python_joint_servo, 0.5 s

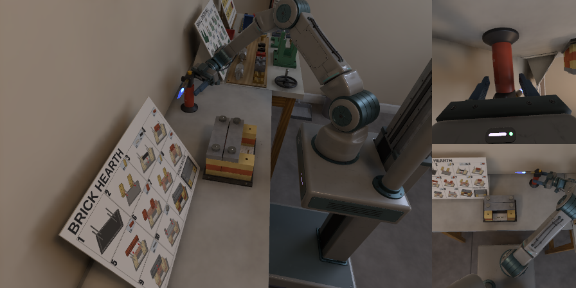R joints 48 55 14 85 62 72 45, 631 -184 92, 49 80 -35, -85 52 0, 65. Torso joints 514. Base. Camera 397 753 683, 8 -73 -68, -98 -17 6
arm.servo_j([0.829, 0.954, 0.253, 1.485, 1.084, 1.249, 0.789])
arm.gripper.move(0.065)
torso.move(0.514)
base.move(0.000, 0.000, 0.000)

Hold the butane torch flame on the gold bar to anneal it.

arm.servo_j([0.809, 0.961, 0.261, 1.492, 1.097, 1.222, 0.783])
